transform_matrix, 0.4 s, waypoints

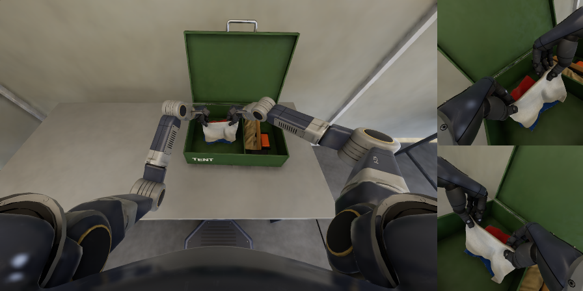R 600 -58 160, -1 28 -96, 96 28 7, 0, tips 16 40 123, 21 56 125, 4 55 125, -13 51 122, -27 53 110. L 600 62 159, 0 -25 -97, -97 24 -7, 0, tips 17 -37 126, 19 -52 126, 4 -51 126, -13 -47 122, -28 -49 110. Base. Head 0 57. Camera 104 0 717, 54 0 -84, 0 -100 0
right matrix: -0.287 0.958 -0.014 0.600 0.917 0.279 0.285 -0.058 0.277 0.068 -0.958 0.160; gripper: 0.000; thumb: 0.016 0.040 0.123; index: 0.021 0.056 0.125; middle: 0.004 0.055 0.125; ring: -0.013 0.051 0.122; little: -0.027 0.053 0.110
left matrix: -0.253 -0.967 0.003 0.600 -0.937 0.244 -0.250 0.062 0.241 -0.066 -0.968 0.159; gripper: 0.000; thumb: 0.017 -0.037 0.126; index: 0.019 -0.052 0.126; middle: 0.004 -0.051 0.126; ring: -0.013 -0.047 0.122; little: -0.028 -0.049 0.110
base: 0.000 0.000 0.000
head: 0.000 0.996

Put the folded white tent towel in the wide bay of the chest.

right matrix: -0.261 0.961 -0.093 0.662 0.927 0.276 0.255 -0.058 0.271 -0.020 -0.962 0.101; thumb: 0.017 0.056 0.117; index: 0.020 0.047 0.122; middle: 0.004 0.051 0.123
left matrix: -0.229 -0.970 -0.078 0.661 -0.944 0.241 -0.225 0.063 0.237 0.022 -0.971 0.101; thumb: 0.017 -0.062 0.117; index: 0.019 -0.038 0.121; middle: 0.004 -0.044 0.123
head: 0.003 0.994
